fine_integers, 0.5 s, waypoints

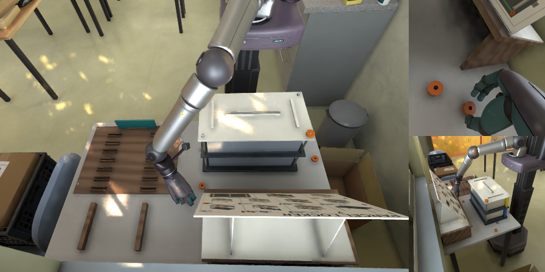R 552 -247 30, 0 0 -100, 77 64 0, 32, tips 15 23 124, 24 70 125, 6 70 125, -10 40 66, -21 39 59. Base. Camera 890 -114 917, -57 -7 -82, -3 100 -6
55176,-24694,2983,13256,28463,10,3240,1537,2274,12447,2369,7018,12518,614,7010,12528,-978,4026,6606,-2114,3905,5932,0,0,0

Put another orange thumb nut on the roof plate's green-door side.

55246,-24682,914,13267,28467,14,3262,1556,2232,12450,2371,7013,12519,615,6996,12524,-980,4031,6621,-2107,3959,5864,-3,-13,0
